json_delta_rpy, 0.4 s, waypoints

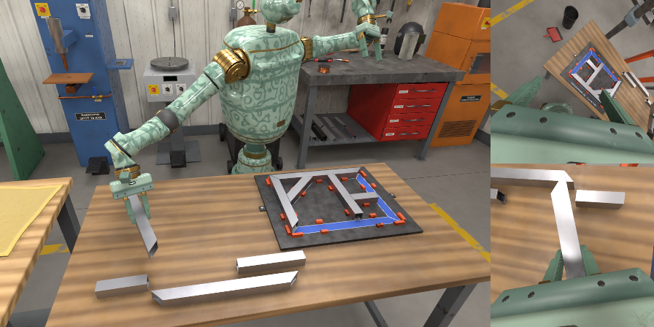R 234 -768 110, 45 -13 -88, -27 -96 0, 32. L 407 209 456, 51 -26 -82, -10 -97 24, 110. Base. Camera 909 -1052 739, -57 62 -54, 72 69 3

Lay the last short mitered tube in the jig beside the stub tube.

{"right": {"position": {"x": 92.1, "y": 89.3, "z": 1.3}, "rotation": {"roll": -0.2, "pitch": -0.4, "yaw": 26.3}, "grip": 0.00}, "left": {"position": {"x": -0.1, "y": 0.5, "z": -0.4}, "rotation": {"roll": -0.1, "pitch": 0.0, "yaw": 0.0}}, "base": {"forward": 0.0, "left": -0.3, "turn_left": 0.0}}
